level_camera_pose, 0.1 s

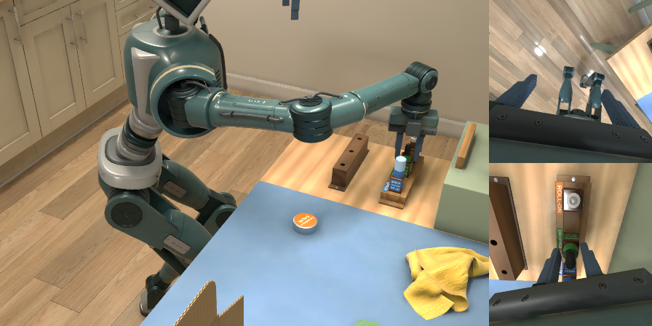R 402 804 1263, -1 100 -1, 98 1 -19, 34. L 132 586 1711, 0 100 0, 15 0 -99, 110. Base. Camera 1687, 0 55 84, 100 0 0
R601701566499600499598501481034 L533647678500600500515500401110 B500500500

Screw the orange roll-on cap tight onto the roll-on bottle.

R601700566499600499598501483034
